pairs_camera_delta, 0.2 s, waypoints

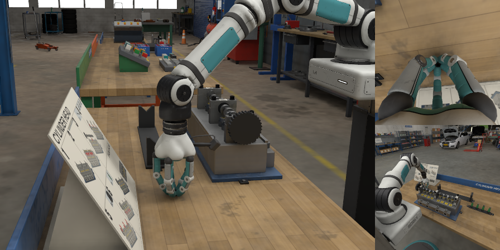R -32 161 1120, -1 97 26, -81 15 -58, 12, tips 0 -13 148, 13 -4 148, 9 12 148, -9 12 148, -13 -4 148. Base. Camera 466, 1 -96 -26

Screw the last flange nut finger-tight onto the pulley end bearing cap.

position x=+0 y=+0 z=+0 rotation rx=+0.1 ry=-0.2 rz=-0.1 grip=-12 thumb thumb_x=+0 thumb_y=+6 thumb_z=-5 index index_x=-8 index_y=+3 index_z=-6 middle middle_x=-4 middle_y=-7 middle_z=-5 ring ring_x=+5 ring_y=-7 ring_z=-6 little little_x=+8 little_y=+3 little_z=-6 | base forward=+0 left=+0 turn_left=+0.0
